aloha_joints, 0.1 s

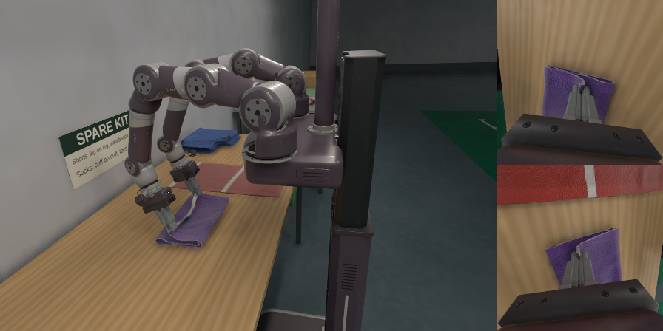R joints -10 65 22 70 0 46 -80, 412 -127 851, -38 -7 -92, -92 1 38, 5. L joints -12 73 2 87 1 41 -78, 398 116 853, -39 7 -92, 92 2 -39, 5. Torso joints 830. Base. Camera -72 879 1401, 24 -89 -38, -97 -24 -5
[-0.208, 1.277, 0.034, 1.515, 0.012, 0.718, -1.367, 0.05, -0.178, 1.132, 0.387, 1.223, -0.005, 0.795, -1.391, 0.05, 0.830, 0.000, 0.000, 0.000]

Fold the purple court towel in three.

[-0.207, 1.339, 0.013, 1.437, 0.011, 0.794, -1.367, 0.00, -0.174, 1.202, 0.353, 1.154, -0.001, 0.866, -1.391, 0.04, 0.830, 0.000, 0.000, 0.000]
